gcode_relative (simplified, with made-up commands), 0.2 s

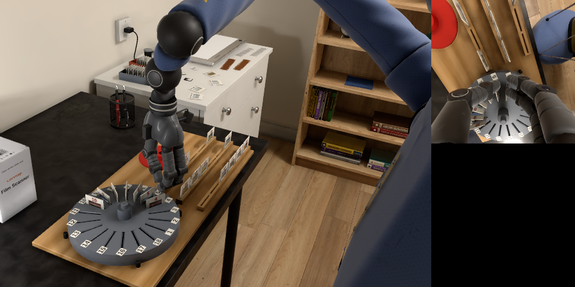R 616 77 99, -1 1 -100, -96 27 1, 11, tips 0 -17 176, 15 16 178, -15 16 178. Camera 64 755 700, 45 -74 -50, -83 -55 7

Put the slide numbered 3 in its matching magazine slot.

G91 G1 X14.4 Y-42.4 Z3.0 A-0.3 B-0.1 C6.1 S10.7
